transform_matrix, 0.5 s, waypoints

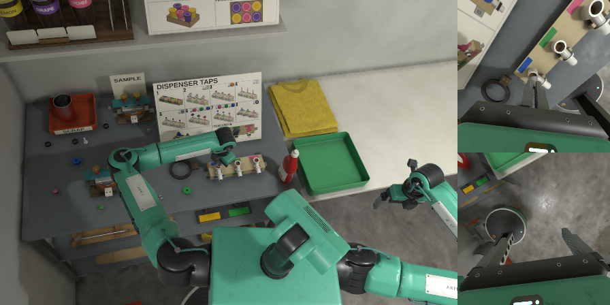R 308 -465 340, 0 0 -100, 0 -100 0, 110. L 579 116 110, 9 2 -100, -72 -69 -8, 5. Base. Camera -196 209 1453, 52 -8 -85, 0 -100 10
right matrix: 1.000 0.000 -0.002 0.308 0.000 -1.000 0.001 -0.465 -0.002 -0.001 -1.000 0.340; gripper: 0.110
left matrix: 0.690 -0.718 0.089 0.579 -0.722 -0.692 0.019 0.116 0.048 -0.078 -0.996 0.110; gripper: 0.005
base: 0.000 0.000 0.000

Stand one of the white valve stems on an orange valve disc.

right matrix: 1.000 0.001 -0.001 0.308 0.001 -1.000 0.000 -0.464 -0.001 0.000 -1.000 0.340
left matrix: 0.691 -0.718 0.089 0.583 -0.721 -0.692 0.019 0.118 0.048 -0.077 -0.996 0.098; gripper: 0.000
